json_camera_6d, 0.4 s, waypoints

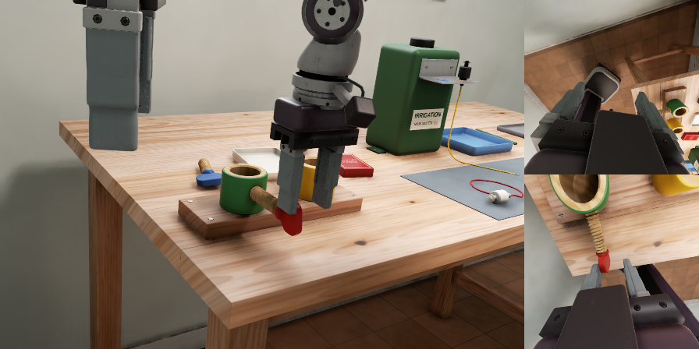R 53 30 649, -11 94 33, 84 -9 53, 43. L -98 -45 376, -10 94 33, -12 -34 93, 94. Camera 1172, 10 -94 -33
{"right": {"position": [0.053, 0.030, 0.649], "rotation": [-0.529, -0.336, 0.779, 0.842, -0.091, 0.532], "gripper": 0.043}, "left": {"position": [-0.098, -0.045, 0.376], "rotation": [-0.988, -0.050, -0.143, -0.118, -0.340, 0.933], "gripper": 0.094}}

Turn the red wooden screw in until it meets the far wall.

{"right": {"position": [0.065, 0.028, 0.658], "rotation": [-0.529, -0.334, 0.780, 0.842, -0.096, 0.530], "gripper": 0.042}, "left": {"position": [-0.098, -0.045, 0.377], "rotation": [-0.988, -0.051, -0.143, -0.118, -0.338, 0.934], "gripper": 0.094}}
